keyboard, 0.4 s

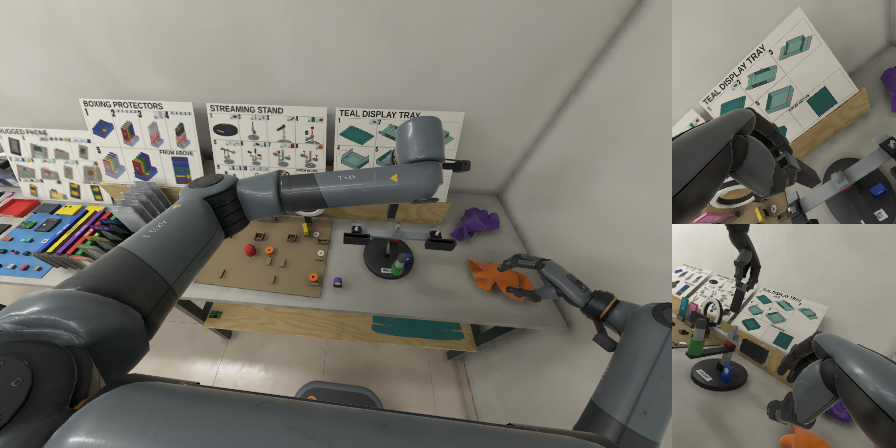R 441 526 259, -46 81 37, -19 -49 85, 36, tips 17 20 124, 26 73 125, 6 73 125, -15 73 121. L 161 392 441, -1 100 0, -9 0 -100, 16, tips 16 -31 123, 25 -64 124, 6 -63 124, -13 -42 57. Head 6 50. Camera 709, 0 77 64, 100 0 0

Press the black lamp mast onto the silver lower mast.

L> d26 f23 s5 x15
